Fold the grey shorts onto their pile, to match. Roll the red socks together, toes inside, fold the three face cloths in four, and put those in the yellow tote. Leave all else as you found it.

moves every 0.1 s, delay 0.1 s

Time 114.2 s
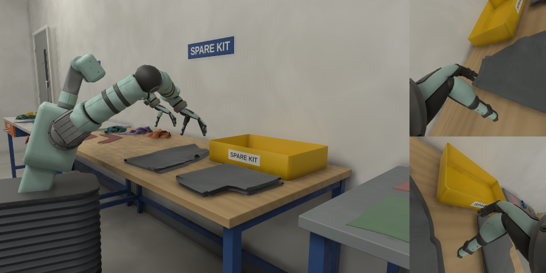C509 R487544575500600500600500501080t513489603i518588605m503590605e450487502 L444544650500600500402500482081t513510603i518411604m503411605e353514675

B509465529
B507472523
B505480516
B503489509
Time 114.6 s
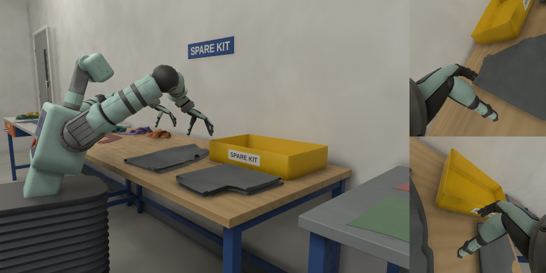C509 R493544577500600500600500509080t513489603i518588605m503590605e464486500 L445544647500600500403500474081t513510603i518411604m503411605e352514664

hold
hold
hold
hold
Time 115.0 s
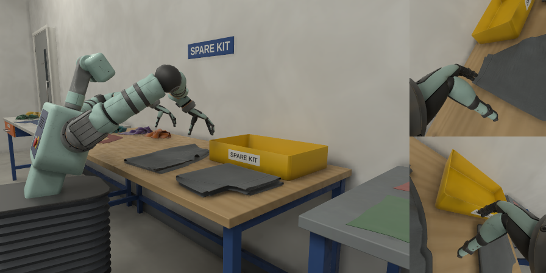C509 R494544577500600500599500510080t513489603i518588605m503590605e467486500 L445544647500600500404500473081t513510603i518411604m503411605e351514662

hold
R495501502500497500500 L499501494500498500500
R489504508500493500500 L498504490500495500500
R483507512500489500500 L496506487500493499500
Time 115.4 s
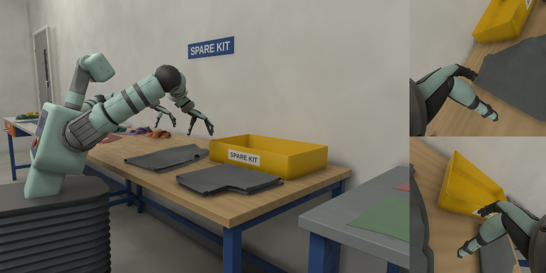C509 R492545578500600500599500513080t513489603i518588605m503590605e467487501 L444545646500600500404500471081t513510603i518411604m503411605e352514662

R479510515501487500500 L496509483500491499500
R479512515501486499500 L496512482501490500500
R482514513501485499500 L496513483501490500500
R483515512501485500500 L497514485500490500500
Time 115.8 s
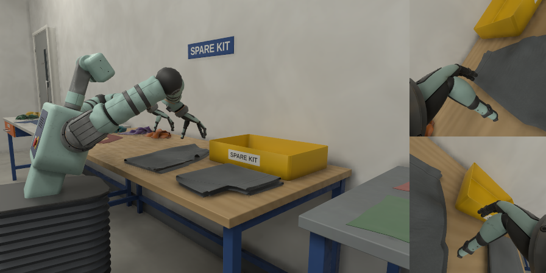C509 R484550585501600500594499533080t513489603i518588605m503590605e468489503 L443550640501600501409501458081t513510603i518411604m503411605e353514662

R484515512501485500500 L497515486500490500500
R486516510500485500500 L497516487500490500500
R489516509500486500500 L497517488500490500500
R491518507501487500500 L497518489500491500500
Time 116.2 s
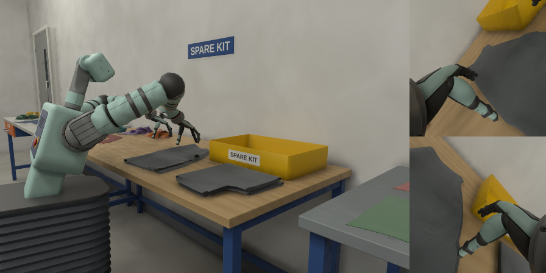C509 R478557590501600500586499551080t513489603i518588605m503590605e469493506 L442557635501600501416501446081t513510603i518411604m503411605e357514661

R492519506501489500500 L497519490500492499500
R493522505501492500500 L498522490501493499500
R493524505501494500500 L498523492501495500500
R495522503501495500500 L498522494500496500500
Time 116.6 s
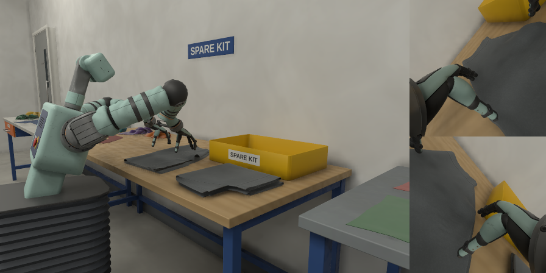C509 R474568593501600501576498565080t513489603i518588605m503590605e472499508 L441568630502600502424502435081t513510603i518411604m503411605e362517660

R497519502501496500500 L498519496500496500500
R498515500 L499514497
R499511499 L499511498500499500500
R499509499 L499509499
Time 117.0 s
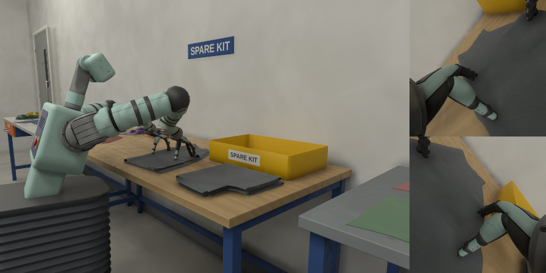C509 R473576595501600502573498569080t513489603i518588605m503590605e473504510 L441576629502600502427502432081t513510603i518411604m503411605e365522660

R500507499 L499507499
R500504499 L499504499
hold
Lm501500500
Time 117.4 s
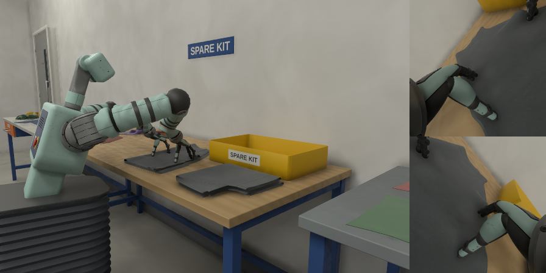C509 R473579595501600502573497569080t513489603i518588604m503590605e474506510 L441579629502600502427503431081t513511603i518411604m503410605e366524660

R500500499t500501500 Lm501500500
hold
L500500499
R500500499
R500501499 L500501499
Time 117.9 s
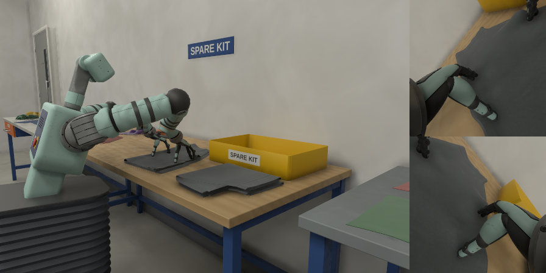C509 R473579595501600502573497569080t513489603i518588604m504590605e474506510 L441579629502600502427502431081t512511603i518411604m503410605e366524660

R500502499 L499502499t501500500
R500502499t500502501
R500502499 Lm501500501
Rm500499500 L500502500
Rt500502500
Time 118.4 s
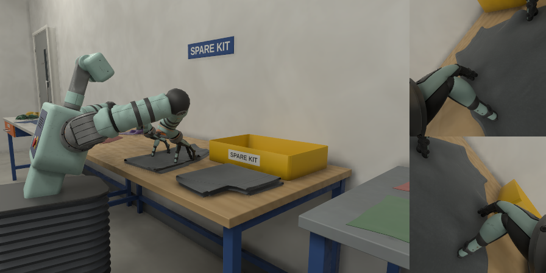C509 R473579595501600502573497569080t513489603i518589604m504590605e474506510 L441579629502600502427502431081t512511603i518410604m503410605e366524660

Ri500501500
hold
hold
hold
Rt500503501m500498501
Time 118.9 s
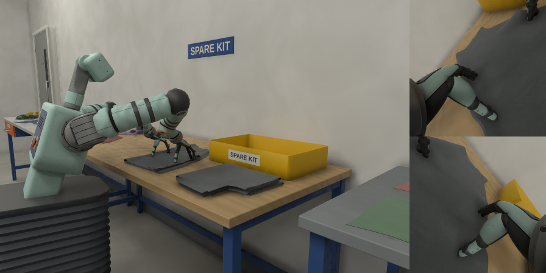C509 R473579594501600502573497569080t513489603i518590604m504591605e474507510 L441579629502600502428503431081t513511603i518411604m504410605e366524660

Rt500504501 Lt501499500
Rt500505501
hold
Rt501505501
Rt500509503i500495501m500496500 Lt501492503i500506502m500503500
Rt500511502i500492501m500494500 Lt500489502i500509501m500505500
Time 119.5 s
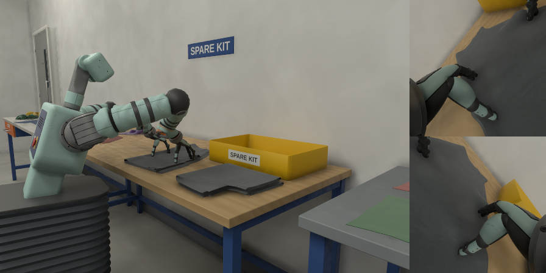C509 R473579594501600502573498569080t513491603i518590604m504591605e474507510 L441579629502600502427503431081t513511603i518411604m504410605e366524660

Rt500509501i500492501
Rt500507501i500493501m500494501 Lt500491501i500506500m500505500
R500503500500500499500t500501500i500494500m500494500 Lt500492501i500506500m500506500
Ri500494500 Lt500492501i500507501
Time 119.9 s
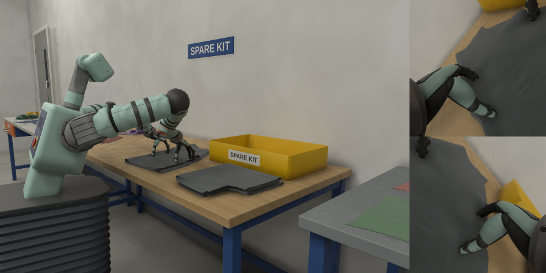C509 R473579594501600502573498569077t513494604i518581605m504586605e474506510 L441579629502600502427502431077t512506604i518419605m503413605e366524660

Rt500501501i500495500m500494500 Li500507501m500506501
Ri500494500m500494501 Lt501498500i500506500m500506500
Ri500494500m500494501 Lm500506501
Ri500494500m500494500 Li500505500m500506501
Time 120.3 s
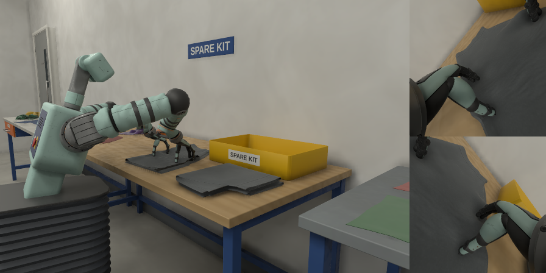C509 R473579595502600502573497569073t512493604i518576605m504581605e474506511 L441579629502600501427502431070t512504604i518424605m503418605e366524660

Ri500494500m500495500 Li500506500m500506500
Ri500494500m500495500 Lt500498501i500506500m500505500
Ri500494500m500495500 Lm500505500
Ri500494500m500495500 Li500506500m500506500
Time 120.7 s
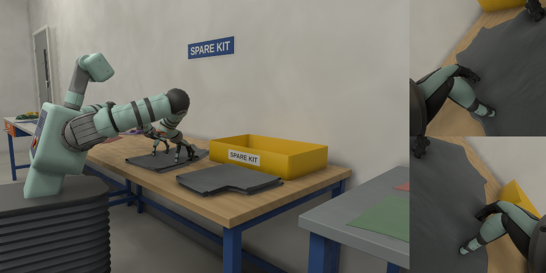C509 R473579595502600502573497569068t512493604i517571605m504577605e474506511 L441579629502600502427503431068t512505604i518428605m503422605e366524660

Rm500495500
Ri500495500m500495500 Lt500498500i500506500m500505500
Ri500495500m500495500 Lm500505500
Rm500495500 Li500505500m500505500
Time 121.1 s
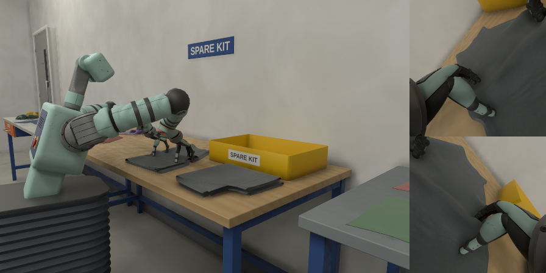C509 R473579595502600502573497569064t512493604i517567605m504573605e474506511 L441579629502600502427502431064t512505604i518431605m504425605e366524660

Ri500495500m500495500 Li500505500m500505500
Rm500495500 Li500505500m500505501
Ri500495500m500495500 Li500505500m500505501
Ri500495500m500495500 Li500505500m500505500
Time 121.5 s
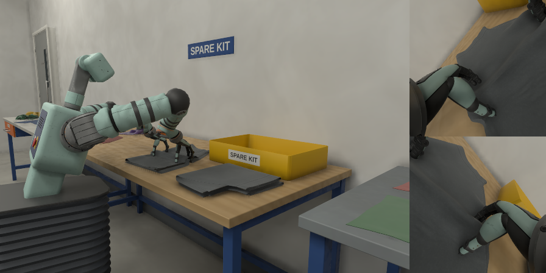C509 R473579595502600502573497569060t512493604i517563605m504568605e474506511 L441579629502600502427503431060t512505604i518435605m504429605e366524660

Rm500495500 Li500505500m500505500
Ri500495500 Li500505500m500505500
Ri500495500m500496500 Li500505500m500505500
Ri500495500m500496500 Li500506500m500505500
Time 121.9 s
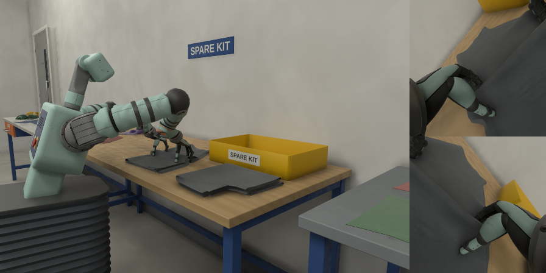C509 R473579595502600502573497569056t512493604i517559605m504564605e474506511 L441578629502600502427503431056t512505604i518439605m504433605e366524660

Ri500495500m500496500 Li500506500m500505500
Ri500495500m500496500 Li500506500m500505500
Ri500494500m500496500 Li500507500m500505500
Ri500494499m500496500 Li500507500m500505500
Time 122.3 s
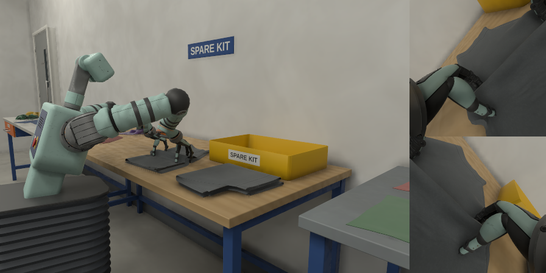C509 R473579595502600502573497569052t512493604i518555606m504560605e474506511 L441578629502600502427503431052t512505604i518443606m504437605e366524660

Ri500493499m500495500 Li500508499m500505500
Li500502499m500505500
Ri500495500m500496500 Lm500505500
Ri500495500m500496500 Lm500505500
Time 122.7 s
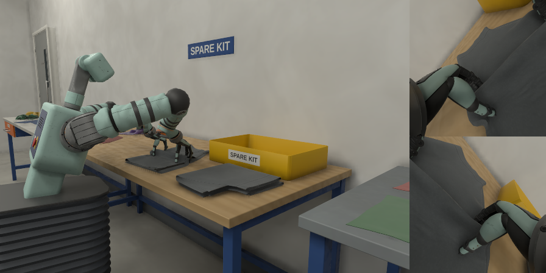C509 R473579595502600502573497569047t512493604i518549605m504555605e474506511 L441578629502600502427503431048t512505604i518447606m504442605e366524660

Ri500495500m500496500 Lm500505500
Ri500494499m500496500 Lt501492501i499503499m500502499
Ri500494499m500496500 Lt501478501i499511496m500505497
Ri500494499m500496500 Lt502465498i499518493m500509496
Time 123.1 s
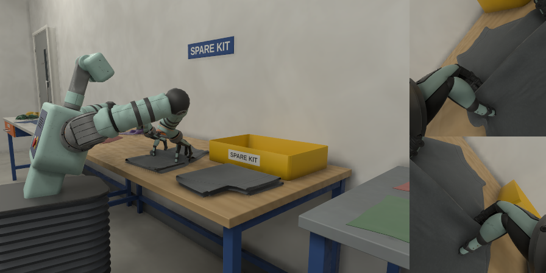C509 R473579595502600502573497569042t512493604i518545606m504551605e474506511 L441578629502600502427503431044t512504604i518449605m504445605e366524660

Ri500495499m500496500 Lt502462496i499518492m500510497
Rm500496500 Lt503466494i499514494m500509498
Ri500497499m500496500 Lt503472491i498516495m500512498
Rm500496500 Lt502475491i498516495m500512498
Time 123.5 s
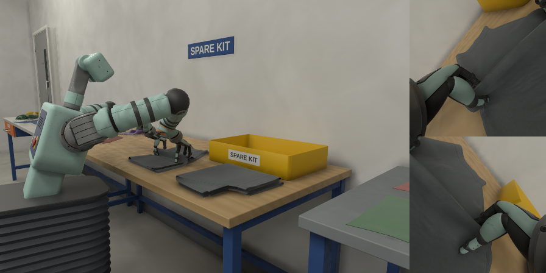C509 R473579595502600502573497569037t512493604i518540605m504546605e474506511 L441578629502600501427502431008t514479604i517463600m504455602e366524660

Rm500496500 Lt502474490i497517492m501511498
Rt500501500m500496501 Lt502470488i497517490m502511498
Rm500496500 Lt503468487m502510497
Rm500501501 Lt503466486
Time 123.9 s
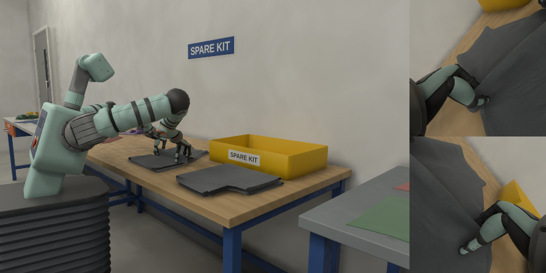C509 R473579595502600502572497569035t512493604i518538604m504542605e474506511 L441578629502600501427502431003t513481605i517467602m503464603e366524660

Rt501515503i499493497m500498499 Lt503465485
Rt501529502i497486492m500494496 Lm501508495
Rt502540499i496481488m500491494
Ri498487491
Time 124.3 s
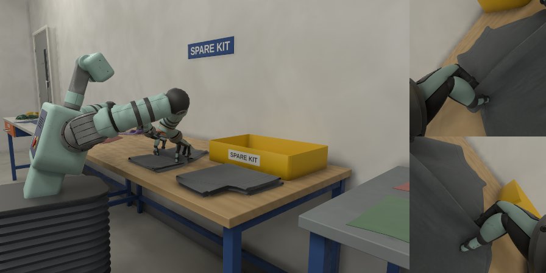C509 R473579594501600502572498569020t512501606i516529599m504538603e474506511 L441578629502600502427503431003t514481605i517466602m504465603e366524660

Rt502530497i499493495m500496498
hold
Rt503533491i499492494m501495500
Rt503537487
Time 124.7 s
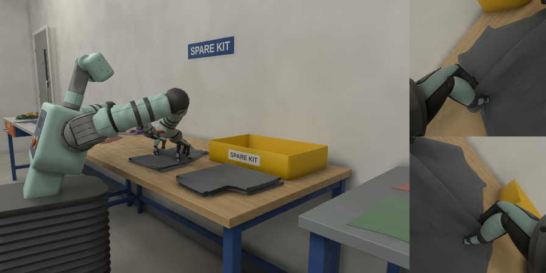C509 R473578594501600501573498569007t513510606i516528599m504532600e474506511 L441578629502600502427503431003t514481604i517466602m504465603e366524660

Rt503536487
hold
Rt503532489
hold
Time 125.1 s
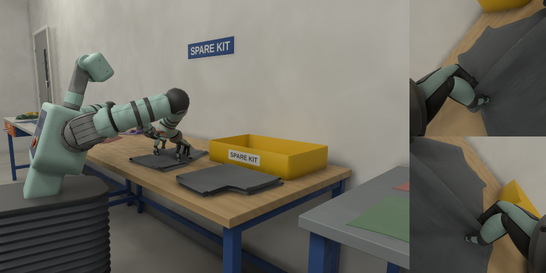C509 R473579594501600502572498569003t513515604i516530600m504531601e474506511 L441578629502600501427502431003t514481604i517466602m504465603e366524660

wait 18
R501504499
L499503500
R501502499 L499501500
R501500499 L499499500
R501497499 L499497499
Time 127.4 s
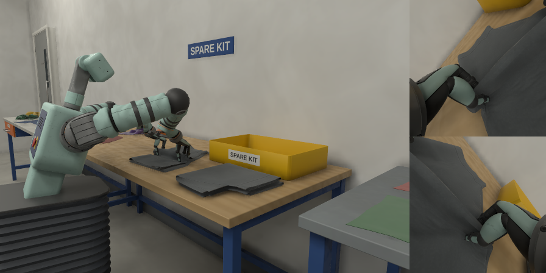C509 R473578594502600502572498569003t513515604i516530600m504531601e474506511 L441578629502600501427502431003t514481604i517466602m504465603e366524660

R500494499i498488492 L499494499t503465485
R499491499 L499491499
R499489499 L499489499
R499487498 L499488499
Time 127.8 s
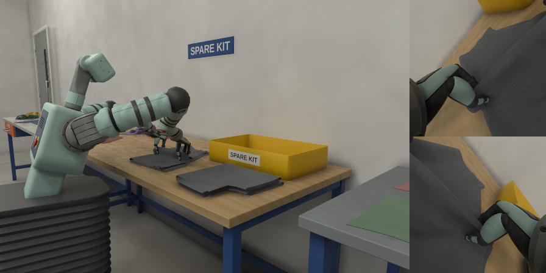C509 R473576595502600502573497569003t513516604i516531601m504532602e473505510 L441576629502600502427502431003t514481604i517466602m504465603e366522660

R500486498 L499486499
R500483499 L499483499
R500480499 L499480500
R499478499 L499477500
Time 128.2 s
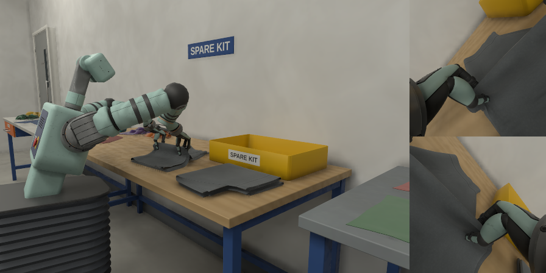C509 R473569594502600502573497569003t513516604i517531601m504532602e473501508 L441569629502600502427502431003t514481604i517466602m504465603e365519660

R499476499 L499476499
R500479498 L499480499
R500485499 L499485499
R500492499 L499491500
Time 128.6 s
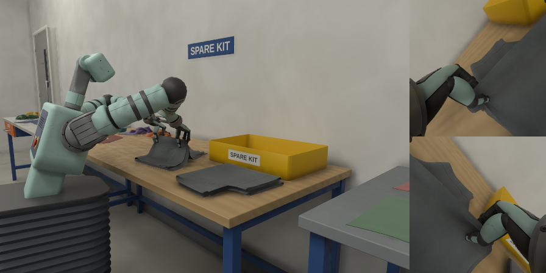C509 R473560594502600502573497569002t513516604i517531601m504532602e471496506 L441560629502600502427503431003t514481604i517466602m504465603e364514659

hold
hold
hold
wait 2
R500492499 L499492499501500500500
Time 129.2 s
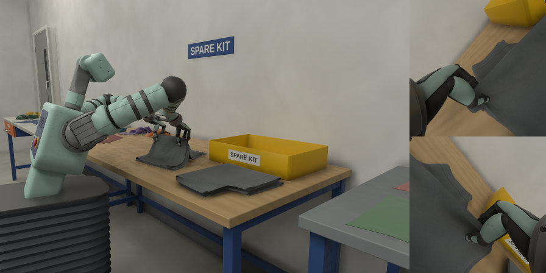C509 R473559594502600502573497569002t513516604i517531601m504532602e471496506 L441559629502600502427502431003t514481604i517466602m504465603e364513659

R500485499501500499500 L499485499501500499500
R499478498 L499478499502500498500
R499473498502500498500 L499472499502500498500
R500470499502500498500 L499470499502500498500
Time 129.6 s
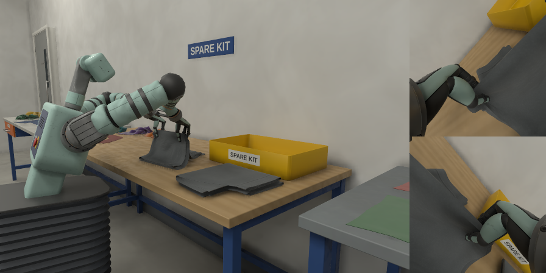C509 R474552594503600503573495569002t513516604i517531601m504532602e470493505 L441552629504600504427505431003t514481604i517466602m504465603e363510659

R499470499502500498500 L499470499502500498500
R499469499502500498500 L499470499502500498500
R499469498502500498500 L499469499502500498500
R500470498502500498500 L499469499502500498500
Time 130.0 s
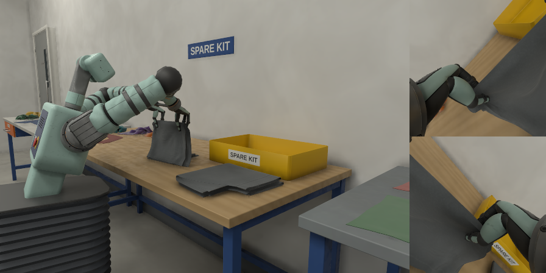C509 R474541595506600506572491568002t513516604i517531601m504532602e467488502 L441541629507600506428509431003t514481604i517466602m504464603e362504657

R500470499502500498500 L499469499503500498500
R499469499502500497500 L499470499502500498500
R499470499502500497500 L499470499502500498500
R499470499502500498500 L499469499502500498500
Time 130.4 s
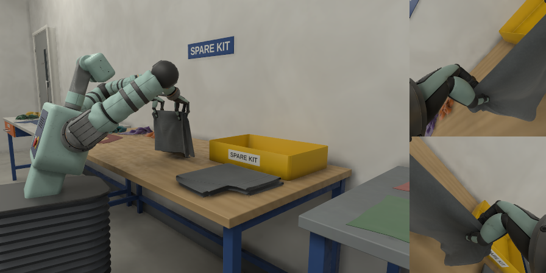C509 R474527595510599510572486568002t513516604i517531601m504532602e465483500 L441527629510599509428514432003t514481604i517466602m504464604e361498655

R499469498502500498500 L499469499503500498500
R499469498502500498500 L499470499503500497500
R499470499502500498500 L499471499m501509495
R500476499502500498500 L499475499501500498500
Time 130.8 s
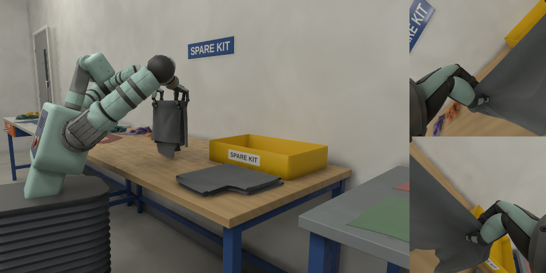C509 R474514595513598513572482567002t513516604i517531601m504532602e462479498 L441514629513598513429519432003t514480604i517466603m504464604e360493653

R500483499 L499482499502500498500
R500490499 L499490499
Lt503465485
hold
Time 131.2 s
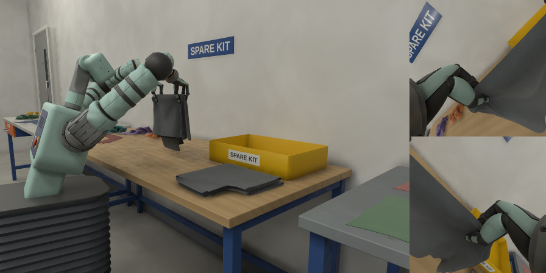C509 R474508595514598514571480567002t513516604i517531601m504532602e460477498 L441508629515598515429521433003t514481604i517466603m504465604e360490651

hold
hold
R499498498
hold
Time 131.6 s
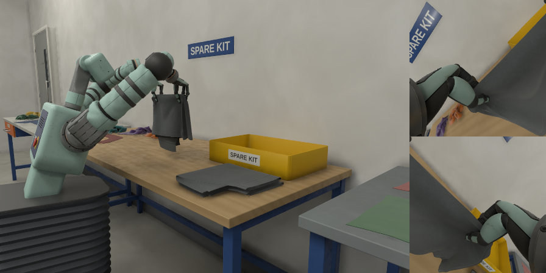C509 R474508595515598514571480567002t513516604i517531601m504532602e460477498 L441508629515598515429521433003t514481604i517466603m504465604e360490651

hold
hold
hold
hold
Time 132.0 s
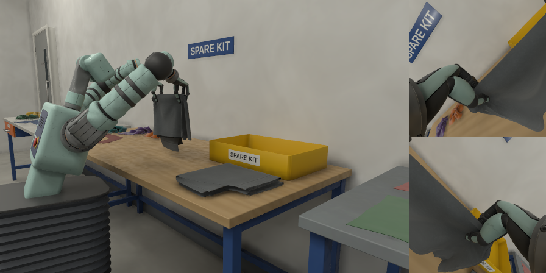C509 R474508595515598514571480567002t513516604i517531601m504532602e460477498 L441508630515598515429521433003t514481604i517466603m504465604e360490651

hold
hold
hold
hold
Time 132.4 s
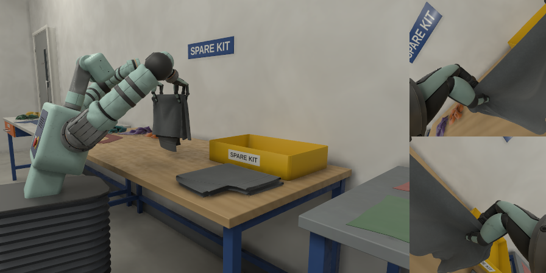C509 R474508595515598514571480567002t513516604i517531601m504532602e460477498 L441508629515598515429521433003t514481604i517466603m504465604e360490651

hold
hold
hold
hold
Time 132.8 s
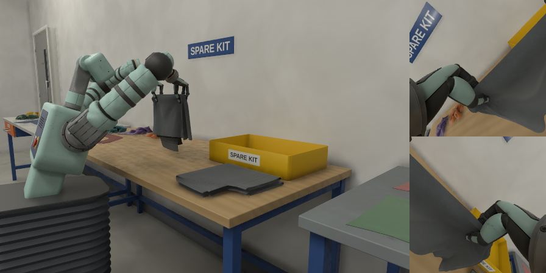C509 R474508595515598514571480567002t513516604i517531601m504532602e460477498 L441508629515598515429521433003t514481604i517466603m504465604e360490651

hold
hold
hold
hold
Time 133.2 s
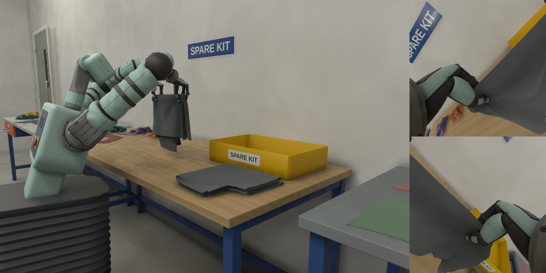C509 R474508595515598514571480567002t513516604i517531601m504532602e460477498 L441508629515598515429521433003t514481604i517466603m504465604e360490651

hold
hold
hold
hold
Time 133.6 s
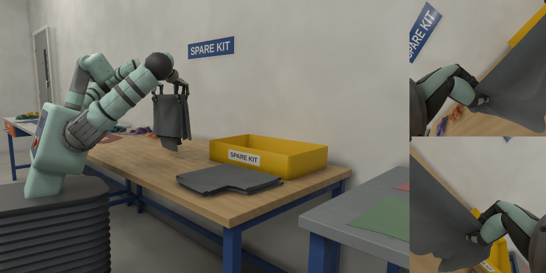C509 R474508595515598514571480567002t513516604i517531601m504532602e460477498 L441508629515598515429521433003t514481604i517466603m504465604e360490651

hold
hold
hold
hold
